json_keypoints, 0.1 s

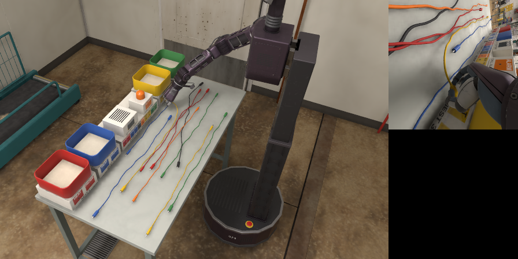R 538 -48 27, 44 -26 -86, 9 97 -24, 3, tips 15 27 90, 17 48 92, 6 37 53, -9 36 47, -18 35 43. Base. Camera -38 1313 1262, 21 -68 -70, -94 -33 4
{"arm": {"points": [485.1, -17.2, 129.8, 536.9, -58.9, 29.3, 539.0, -36.8, 23.8], "thumb": [14.5, 27.2, 90.0], "index": [16.6, 47.9, 92.0], "middle": [5.8, 37.5, 52.9], "ring": [-8.9, 36.2, 46.8], "little": [-18.3, 35.4, 42.9]}, "base": [0.0, 0.0, 0.000]}

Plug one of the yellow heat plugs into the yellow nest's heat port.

{"arm": {"points": [491.0, -17.7, 129.3, 542.8, -58.1, 28.4, 544.7, -38.8, 23.6], "thumb": [15.5, 34.9, 86.7], "index": [17.2, 39.9, 87.8], "middle": [5.8, 37.2, 53.4], "ring": [-9.1, 36.4, 46.4], "little": [-17.8, 35.1, 43.2]}, "base": [0.1, -0.1, 0.000]}
